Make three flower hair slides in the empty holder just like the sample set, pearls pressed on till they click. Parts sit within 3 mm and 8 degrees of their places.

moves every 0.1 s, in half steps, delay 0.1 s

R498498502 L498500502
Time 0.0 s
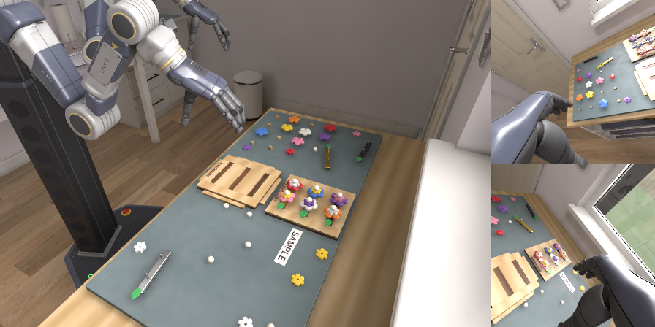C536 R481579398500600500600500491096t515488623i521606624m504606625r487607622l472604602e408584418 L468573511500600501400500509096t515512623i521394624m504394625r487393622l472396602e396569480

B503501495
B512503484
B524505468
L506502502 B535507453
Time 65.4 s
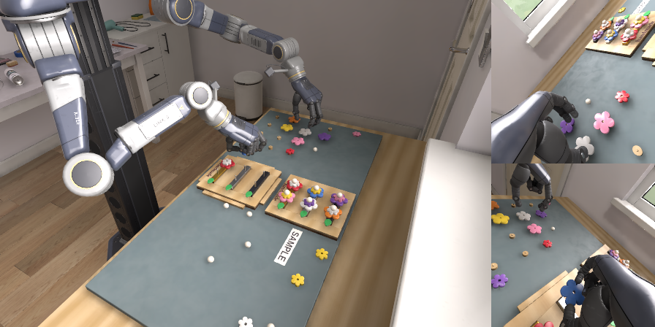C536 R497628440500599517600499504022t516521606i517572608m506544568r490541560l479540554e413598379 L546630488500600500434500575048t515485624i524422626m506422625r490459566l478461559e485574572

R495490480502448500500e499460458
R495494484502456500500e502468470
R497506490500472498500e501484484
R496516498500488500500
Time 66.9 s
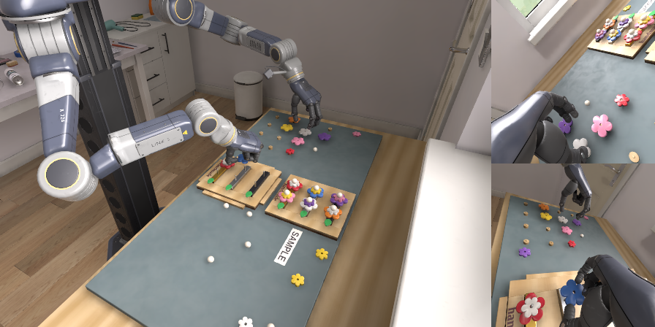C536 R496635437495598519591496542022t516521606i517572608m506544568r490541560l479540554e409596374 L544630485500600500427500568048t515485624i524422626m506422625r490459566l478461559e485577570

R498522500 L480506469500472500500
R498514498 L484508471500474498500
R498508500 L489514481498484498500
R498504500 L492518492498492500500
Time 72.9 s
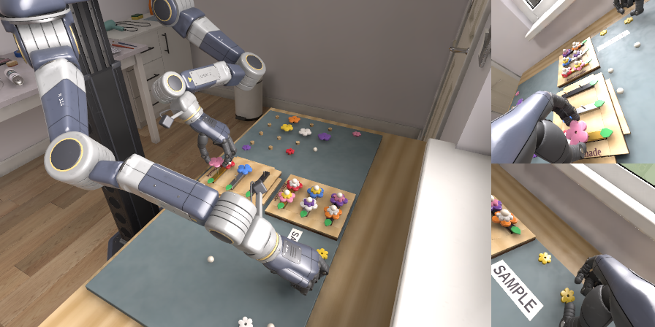C536 R524644348504598517598499481020t517523606i517571608m506544574r490540566l478539559e425582370 L476632433500600503402499519034t515478624i524430625m506429625r490457556l478458551e498590497

R500524504t500504500i500499500 L498516502t501491498i499504500
R498512502t500503499i500497499m500500498r500500498l501500499 L500508502
R498504502t500503500i500495500m500499500r499500500l501500500 L500506502
Ri500495500m500499500 L500506502e504496500
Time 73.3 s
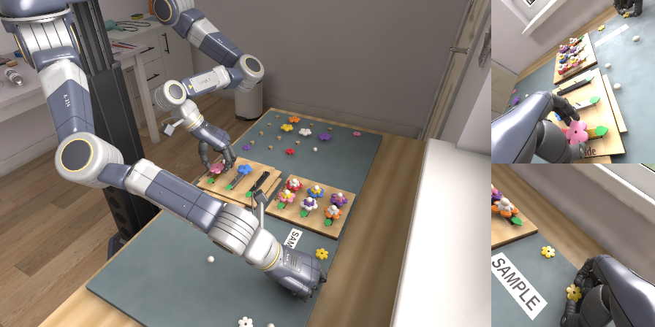C536 R525648348504598517598499481013t517527606i517568607m506544574r490540565l479539559e426583371 L476636433500600503402499519034t515478624i524429626m506429625r490457556l478458551e497591498

Rt500502501i500496501m500500501r500500501l500500501
Rt500499500i500499499
Rt500501499i501497498m500501498r500500498l500500499
Rt500503499i501496498m500500497r500500497l501500497
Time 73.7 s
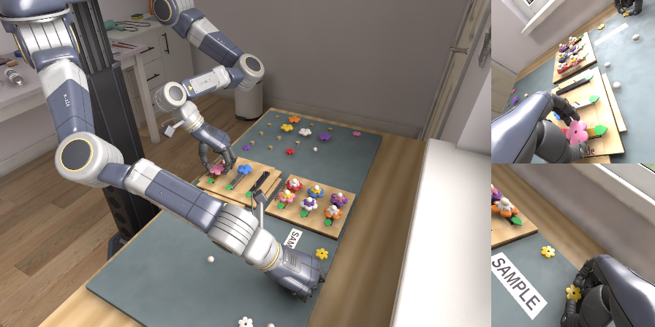C536 R525648348504598517598499481011t517528606i518564608m506543574r490540566l479539560e426583371 L476636433500600503402499519034t515478624i524429626m506429625r490457556l478458551e498590498

Rm500500497 L498502502
Rt500504499i501495499m500500497r500500497l501500497 L498512502
R500494502m500500497r500500497 L500516502
R500482502m500500497l500500498 L500514502
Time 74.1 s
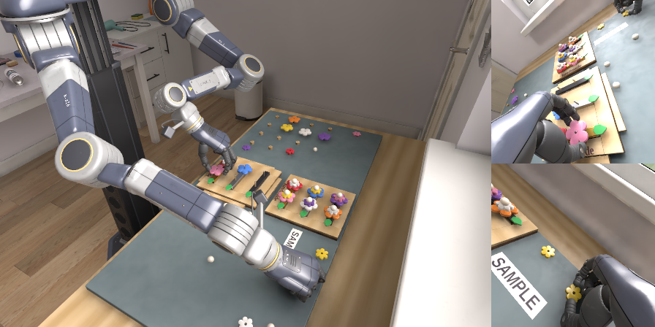C536 R525648348504598517598499481010t518529606i518564608m506544570r490540562l479539556e426583371 L476638433500600503402499519034t515478624i524429626m506429625r490457556l478458551e497591498

R495468510m500500497r500500497l500500498 L500508502t500496499i499502499m500502499
R487460521500498500500t500502499i500497498m500500497l500501498e471492480 L498502502500498500500t500501500i500501500m500501500
R478460537t500501499m500501498r500501499 Lt500501500i500498500m500498500
R469462552500496500500r500502500l500501500 L498498502500500500500t500502500i500497500m500497500
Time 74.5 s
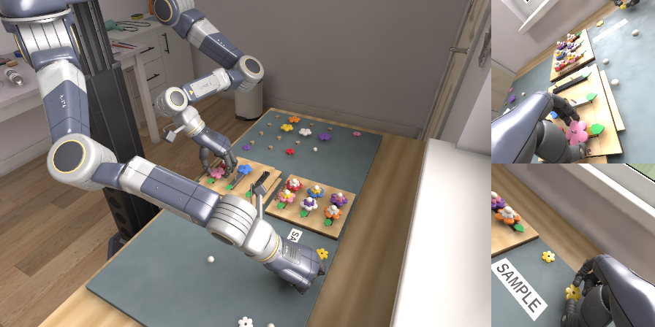C536 R523642351504599517598499482010t518529607i518564608m506544566r490540559l479540554e420582367 L476640433500600503402499518036t515480624i524429626m506429625r490457556l478458551e497592498

R464468566500494500500m500500501 L500488502t500503500i500496500m500496500
R462474570t500502499i501496499m500500501 L502470502t500504500i500496500m500496500
R459478574502496500500t500503499m500499500r499501499 L517464513500506500500t500504500i500494500m500495500r500502502l500501501
R459480574502494500500i501495498m500500498r499501498l500500499e460512500 L544468529500516500500i500496500r500502506l501502505e539470552
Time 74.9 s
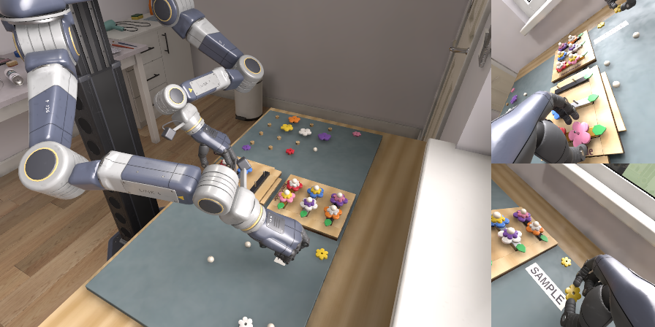C536 R515635364504599517599498485011t518529606i518564608m506544567r490542560l479541554e408586366 L477636433500600503402499519043t515483624i524425626m506424625r490457556l478458551e498590499

R461482574500494500500t500504498l500501498e466510502 L571474544500524500500r500500505l500501504e551460589
R461484576500494500500m500501498r500501498e468514504 L587482553498528500500r500500503l501501503e545452615
R459486576500494500500m500501498r500501498l500501498 L591488558498530500500r500500502l501502503e534450628
R459486574500494502500 L593488558500530500500r500500502l501502503e520444629
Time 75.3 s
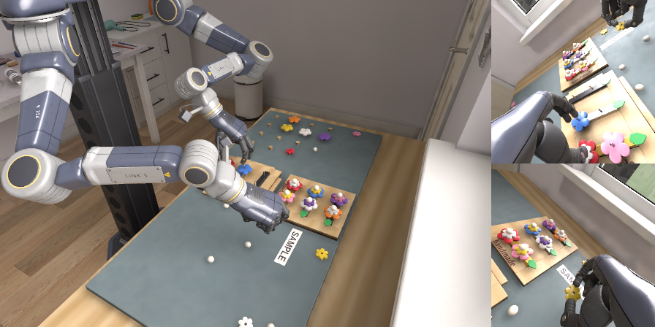C536 R507632380504598517599498489011t518529607i518564608m506544564r490543557l478542552e400589367 L493631443500600502407499536048t515484624i524421626m506421625r490459561l478460555e508580523

R460488572502494502500 L593490558500530500500r500500502e506438627
R458490572502494500500 L593494556500530500500r500500502l500500502e493440616
R457490574500494500500 L591494556498530500500r500500502e484440605
R459490574500494502500 L591496556498530500500r500500502e481436589
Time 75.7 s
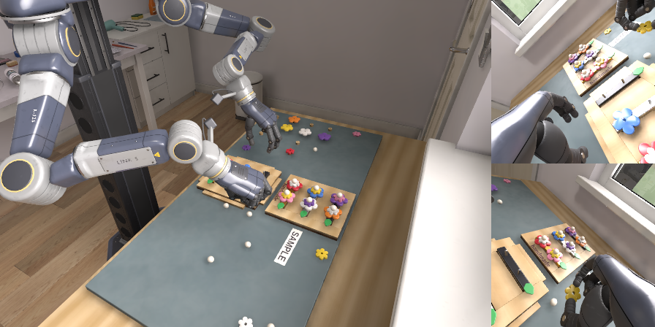C536 R497630396503598517600498493011t518529607i518564608m506545563r490543556l478542551e394593369 L513629455500600502418499557048t515485624i524421626m506421625r490459564l478462558e507567549

R460492572500494502500 L593496556500530500500l500499501e484428569
R460494572500494500500 L593498554500530500500r500501501e489424547
R460494568 L587498551498530500500e494422530
R462496562500496500500 L579498547498528500500m501500500l501500500
